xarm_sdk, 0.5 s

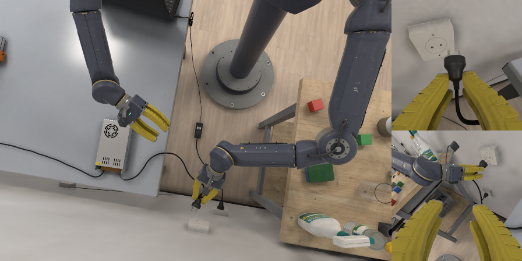R 690 -35 210, 4 92 -38, 78 -27 -57, 48. L 810 223 79, 78 12 -61, 20 -98 7, 16. Camera 688 122 1122, -8 -7 -99, -59 81 0
right.set_servo_cartesian([690.3, -35.3, 209.9, -124.0, -46.9, 23.8])
right.set_gripper_position(367)
left.set_servo_cartesian([810.4, 223.2, 79.1, 173.8, -51.9, 16.4])
left.set_gripper_position(127)

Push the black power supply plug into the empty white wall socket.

right.set_servo_cartesian([690.2, -35.2, 210.0, -124.0, -46.9, 23.8])
right.set_gripper_position(361)
left.set_servo_cartesian([823.8, 242.4, 69.6, 167.6, -45.9, 35.6])
left.set_gripper_position(0)
